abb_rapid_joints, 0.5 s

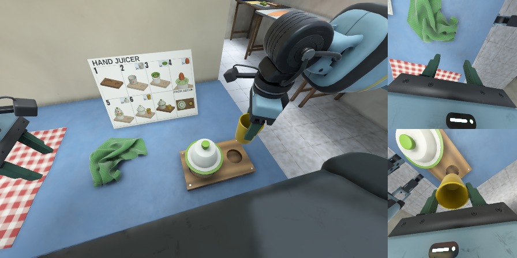R joints 126 57 -81 131 -76 99 -165, 374 -232 212, 0 0 -100, 86 -51 0, 64. L joints 123 65 -79 125 101 -102 -28, 401 294 215, 0 0 -100, -100 -2 0, 56. Torso joints 400. Base. Head -15 52. Camera 189 -20 497, 60 -16 -79, -26 -97 0
T_ROB_R: MoveAbsJ [125.8,57.2,-81.5,130.7,-76.1,98.9,-164.7], vmax, fine, tool0;
T_ROB_R: g_MoveTo 63.7;
T_ROB_L: MoveAbsJ [123.3,65.2,-79.1,124.7,101.4,-101.9,-28.1], vmax, fine, tool0;
T_ROB_L: g_MoveTo 56.4;
Set_torso [399.7];
Set_base [0.0,0.0,0.0];
Set_head [-15.0,52.0];

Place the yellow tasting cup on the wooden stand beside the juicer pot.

T_ROB_R: MoveAbsJ [113.4,58.9,-88.7,134.2,-93.3,90.1,-164.4], vmax, fine, tool0;
T_ROB_R: g_MoveTo 53.7;
T_ROB_L: MoveAbsJ [123.4,65.2,-79.0,124.8,101.5,-102.0,-28.1], vmax, fine, tool0;
Set_head [-14.8,52.0];
